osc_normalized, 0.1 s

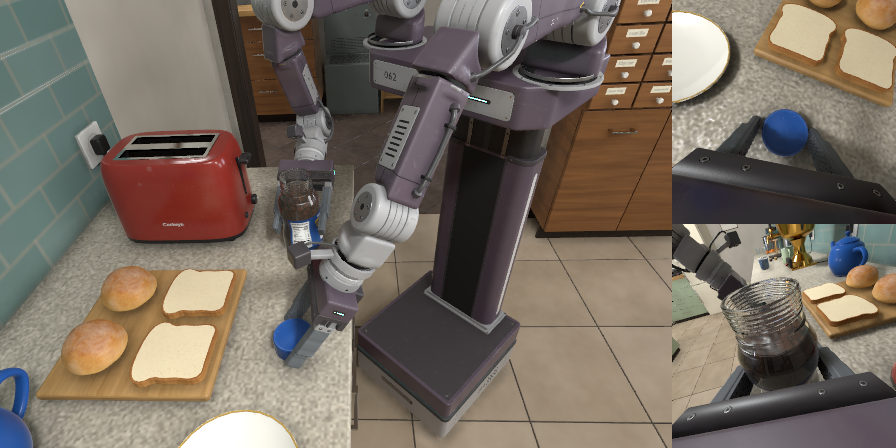R 485 -54 63, 70 59 -41, 65 -76 0, 77. L 636 115 20, 43 -31 -85, -58 -81 0, 73. Camera 837 473 551, -51 -60 -61, -73 68 -6

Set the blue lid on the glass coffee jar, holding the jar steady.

[0.000, 0.000, 0.000, 0.000, 0.000, 0.000, 0.34, 0.001, 0.000, 0.003, -0.004, -0.005, -0.003, 0.20]
